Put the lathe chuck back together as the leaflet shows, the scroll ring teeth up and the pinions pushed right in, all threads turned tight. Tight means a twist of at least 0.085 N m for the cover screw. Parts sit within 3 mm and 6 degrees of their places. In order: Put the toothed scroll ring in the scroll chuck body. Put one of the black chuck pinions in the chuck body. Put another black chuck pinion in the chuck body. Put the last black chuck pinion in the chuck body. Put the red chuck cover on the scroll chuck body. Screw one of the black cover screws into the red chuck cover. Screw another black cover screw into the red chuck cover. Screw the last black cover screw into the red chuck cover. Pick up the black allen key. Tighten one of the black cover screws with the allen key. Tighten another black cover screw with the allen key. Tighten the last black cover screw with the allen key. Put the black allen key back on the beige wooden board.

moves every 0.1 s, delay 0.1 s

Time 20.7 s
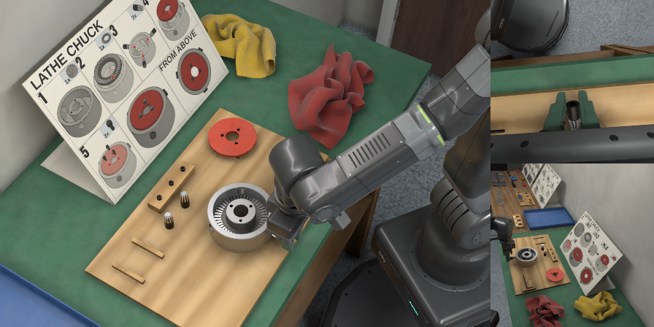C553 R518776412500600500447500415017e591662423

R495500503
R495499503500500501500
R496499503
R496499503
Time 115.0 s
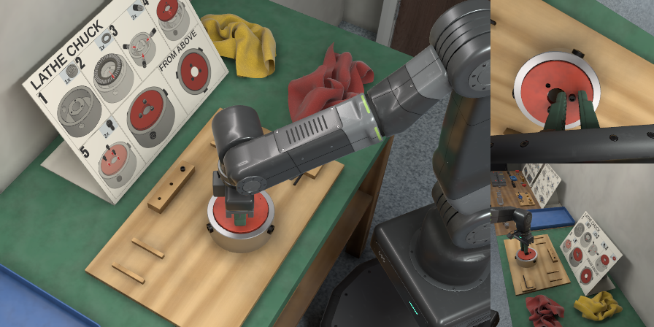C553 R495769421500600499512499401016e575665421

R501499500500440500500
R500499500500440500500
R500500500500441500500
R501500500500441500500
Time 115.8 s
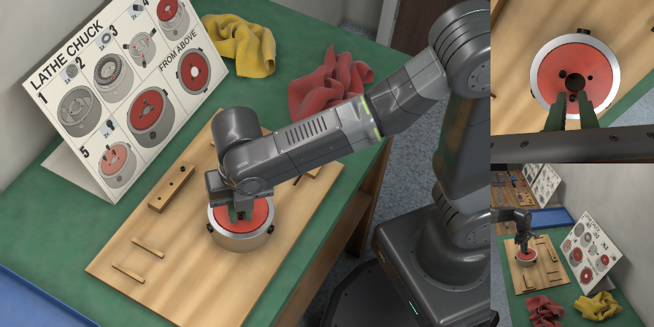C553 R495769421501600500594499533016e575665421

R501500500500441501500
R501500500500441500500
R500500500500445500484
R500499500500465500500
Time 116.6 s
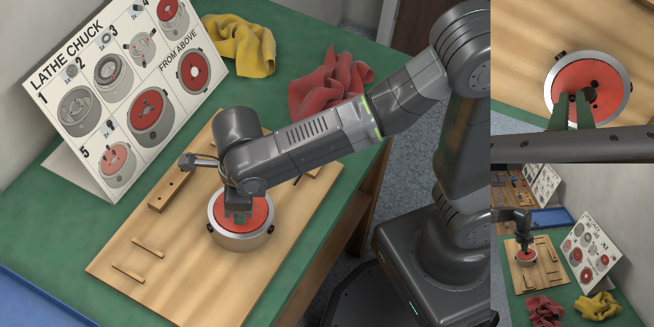C553 R495769421500600500503500600009e575665421

hold
hold
R501500500500525500500
R501499500500550500500
R501499500500558500500
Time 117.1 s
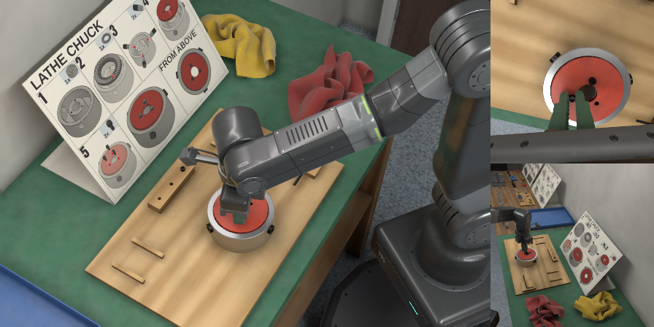C553 R495769421500600500518500598009e575665421

R501499500500559500500
R501499500500559500500
R501499500500559500500
R501499500500559500500
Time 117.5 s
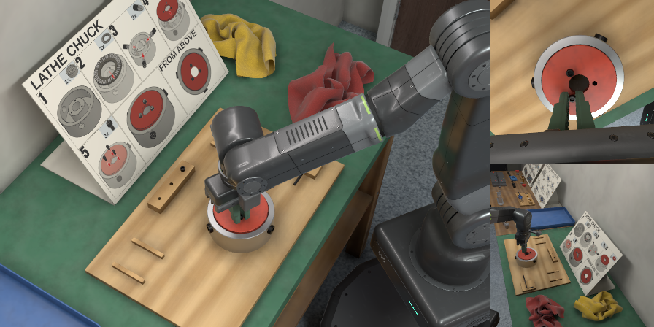C553 R495769421500600500592500539009e575665421

R500499500500559500500
R500499499500560500500
R500499499500560500500
R500499500500559500500
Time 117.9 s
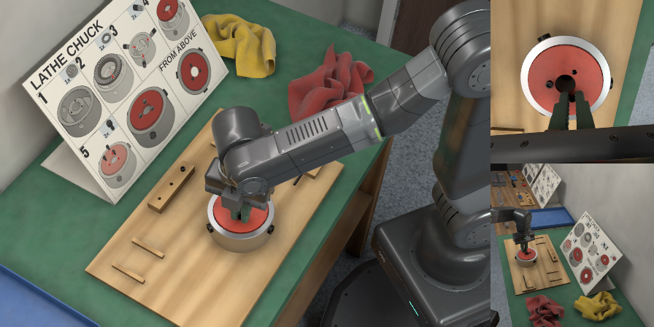C553 R495769421500600500593500462009e575665421

R500499500500559501500
R500499500500559501500
R500499500500559500500
R500499500500559500500
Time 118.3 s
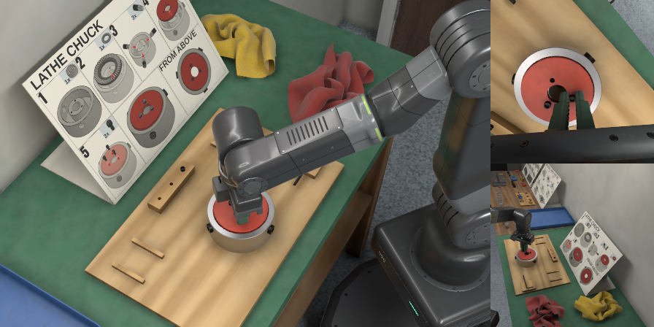C553 R495769421500600500518500402009e575665421

R500499500500559501500
R500499500500559501500
R500499500500559500500
R500499500500560500500
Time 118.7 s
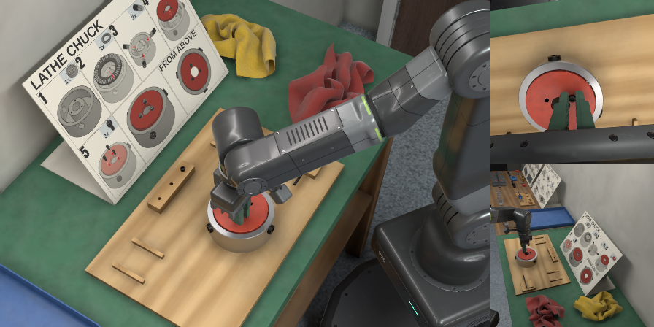C553 R495769420500600500444500417009e575665421

R500499500500560501500
R500499501500559501500
R500499501500559500500
R500499501500559500500
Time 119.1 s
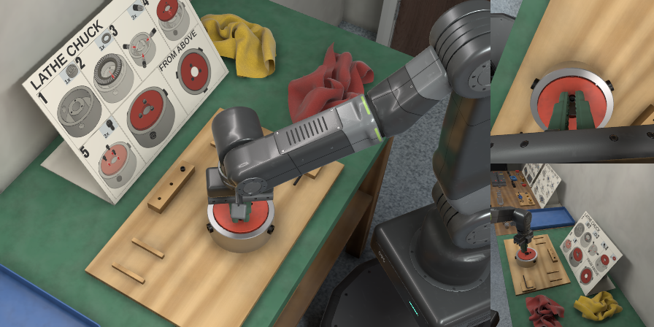C553 R495769420500600500400500503009e575665421

R500499501500559500500
R500499500500559500500
R501499500500555500511
R501499500500535500500
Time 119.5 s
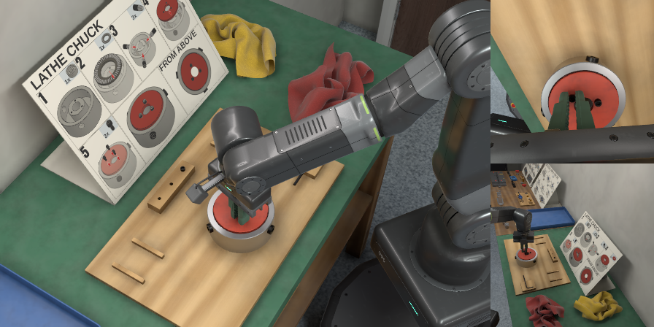C553 R495769420500600499439501579009e575665421

hold
R501499500501502500500
hold
hold
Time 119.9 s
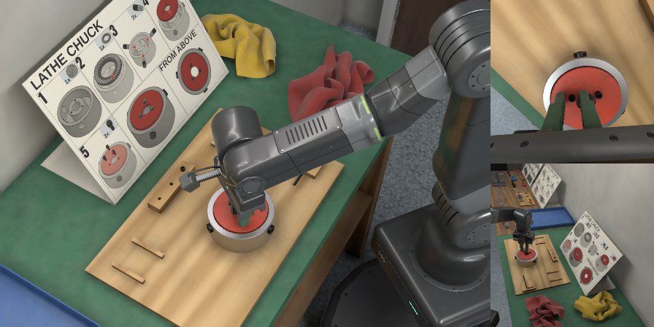C553 R495769421500600500457500590020e575665421

hold
R499492502500496500500
R497486505500490500500
R491488512500476501500
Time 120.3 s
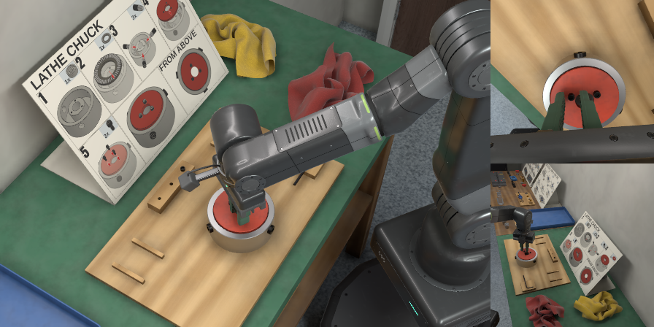C553 R494767421500600500453500588020e576665421

R486494518500463500500
R482499522500456500500
R481500523500453500500
R482500523500452500500
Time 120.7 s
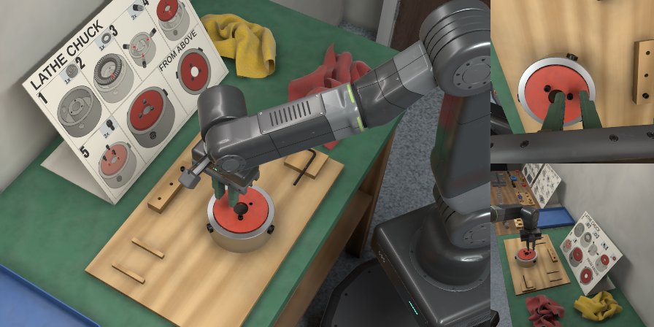C553 R487765429500600500413500550020e572666423

R482499522500451500500
R482499522500451500500
R482499523500452500500
R482500523500452501500
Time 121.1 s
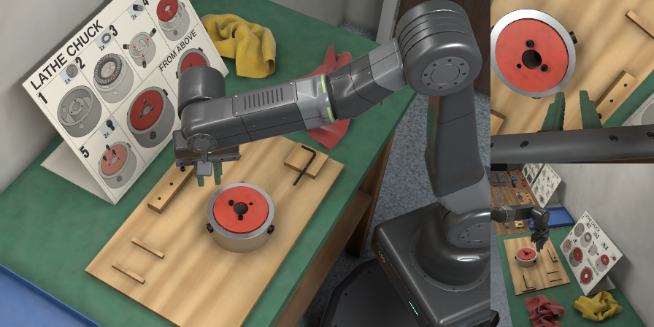C553 R479765439501600500402500479020e564668425

R482500523500452501500
R482500523501452500500
R482501522501453500500
R484506520500456501500
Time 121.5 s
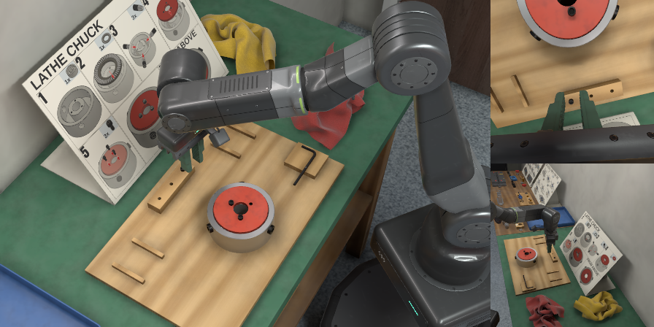C553 R471765449501600500440500420020e556672428

R487512517500462501500
R492516510500477500500
R498516503
R501510500
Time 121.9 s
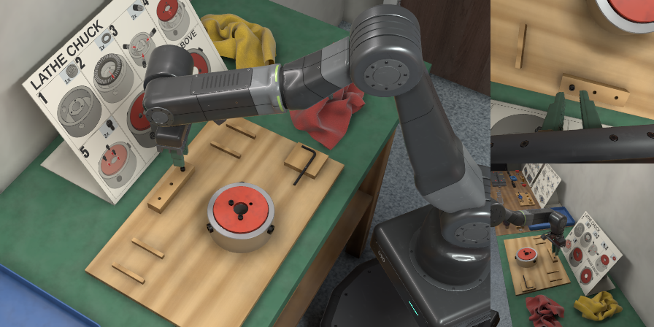C553 R466771455501600499482499402020e548676431

R502504499
hold
hold
hold
hold
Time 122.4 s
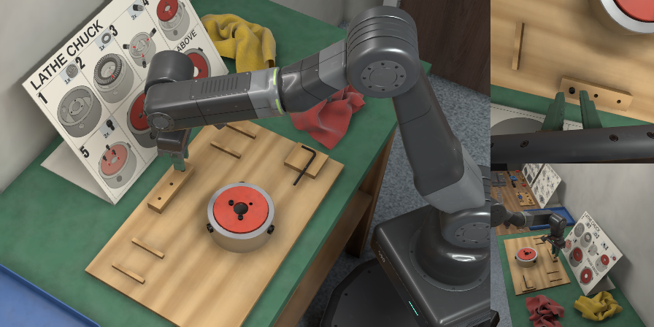C553 R466773455500600499481500402020e547676432

hold
R502498500
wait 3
R502506499
R502512499501500501500
